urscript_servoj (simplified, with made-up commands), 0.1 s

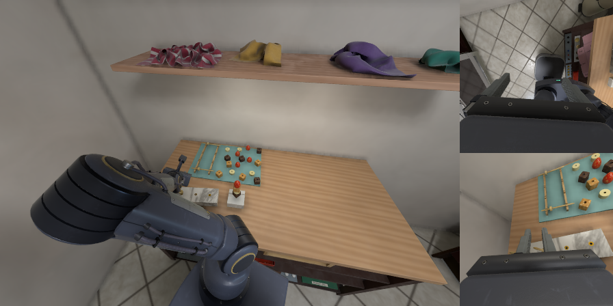R joints -52 47 -78 131 44 -12 26, 423 -395 1002, 44 -63 -64, -90 -31 -31, 22. L joints -12 3 6 77 -20 105 13, 371 247 1284, 0 0 -100, 0 -100 0, 110. Torso joints 557. Base. Head -64 43. Camera 8 -74 1576, 32 -65 -69, -90 -44 0
right: servoj([-0.9048, 0.8213, -1.3545, 2.2843, 0.7716, -0.2075, 0.4533])
right: rq_move(204)
left: servoj([-0.2060, 0.0481, 0.0963, 1.3508, -0.3495, 1.8354, 0.2260])
left: rq_move(0)
set_torso([0.557])
set_base([0.000, 0.000, 0.0000])
set_head([-1.1190, 0.7564])

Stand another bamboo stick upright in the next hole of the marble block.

right: servoj([-0.8037, 0.7131, -1.3227, 2.2396, 0.7613, -0.1597, 0.4738])
set_base([0.000, 0.000, 0.0003])
